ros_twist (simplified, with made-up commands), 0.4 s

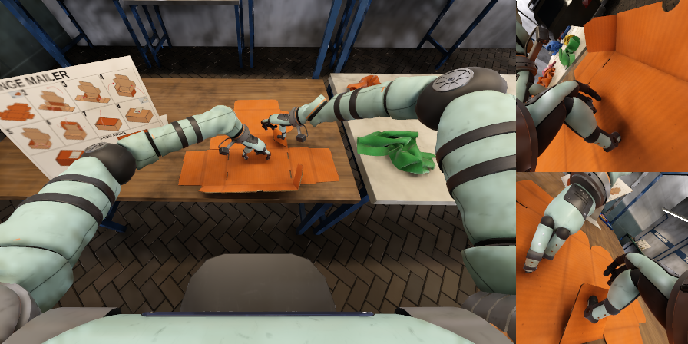R 613 -53 844, 11 22 -97, 46 85 24, 29, tips 14 9 92, 13 65 91, 5 37 62. L 519 4 811, 1 0 -100, 0 100 0, 45, tips 10 -1 101, 13 -79 102, 5 -37 62. Base. Head 0 50. Camera 140 0 1336, 52 0 -85, 0 -100 0

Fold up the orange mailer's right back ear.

right_twist: {linear: {x: 0.002, y: -0.050, z: 0.052}, angular: {x: -0.19, y: 0.08, z: -0.01}}
right_gripper: {position: 0.026}
right_thumb: {thumb_x: 0.000, thumb_y: 0.006, thumb_z: -0.002}
right_index: {index_x: 0.000, index_y: 0.000, index_z: 0.000}
right_middle: {middle_x: 0.000, middle_y: 0.000, middle_z: 0.000}
left_twist: {linear: {x: 0.000, y: 0.003, z: 0.000}, angular: {x: 0.00, y: 0.00, z: 0.00}}
left_gripper: {position: 0.042}
left_thumb: {thumb_x: 0.000, thumb_y: 0.000, thumb_z: 0.000}
left_index: {index_x: 0.000, index_y: 0.003, index_z: -0.001}
left_middle: {middle_x: 0.000, middle_y: 0.000, middle_z: 0.000}
cmd_vel: {linear: {x: 0.000, y: 0.000}, angular: {z: 0.000}}
head: {pan: 0.00, tilt: 0.00}
